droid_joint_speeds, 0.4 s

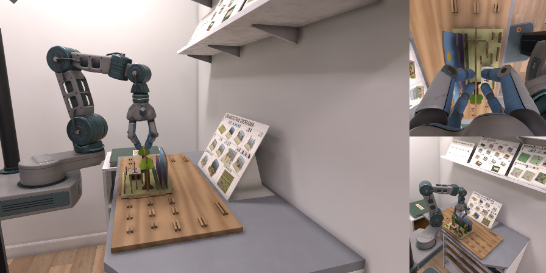R joints -18 52 -22 129 -1 73 -159, 402 -72 180, 1 0 -100, -59 81 0, 26, tips 0 -22 157, 23 0 158, 0 23 157, -22 0 158. Torso joints 571. Base. Camera 200 -1030 410, 42 88 -20, 90 -43 1

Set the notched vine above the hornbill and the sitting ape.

[0.12, 0.10, -0.41, -0.11, 0.07, 0.52, -0.28, 0.26, 0.000, -0.120, 0.001, 0.119, 0.000, 0.001, 0.000, 0.119, 0.001, -0.119, 0.000, 0.001, 0.000, 0.000, 0.000, 0.000]
